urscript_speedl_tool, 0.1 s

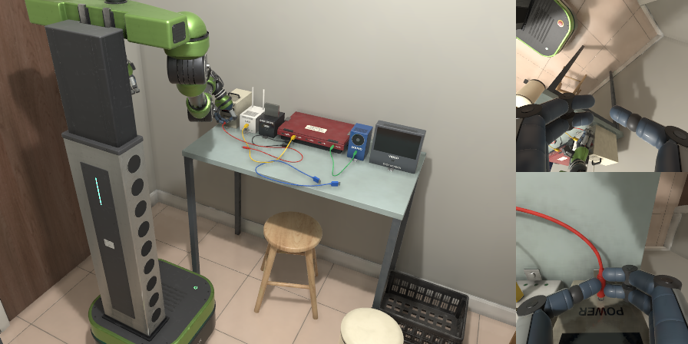R -140 971 1987, 4 99 10, -93 0 36, 2, tips 0 -10 127, 12 9 130, -12 9 131. L -550 803 1959, 30 95 6, -20 0 98, 18, tips 0 18 129, 12 -17 130, -12 -17 130. Base. Camera 1003, 1 53 85, 100 -2 0

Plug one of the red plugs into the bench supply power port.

speedl(in_tool([0.000, 0.000, 0.000, 0.00, 0.00, 0.00]), a=5) # right
rq_move(255) # right
set_thumb([0.000, 0.000, 0.000]) # right
set_index([0.000, -0.018, -0.010]) # right
set_middle([0.000, 0.000, 0.000]) # right
speedl(in_tool([0.000, 0.000, 0.000, 0.00, 0.00, 0.00]), a=5) # left
rq_move(219) # left
set_thumb([0.000, 0.000, 0.000]) # left
set_index([0.000, 0.000, 0.000]) # left
set_middle([0.000, 0.000, 0.000]) # left
set_base([0.000, 0.000, 0.00])
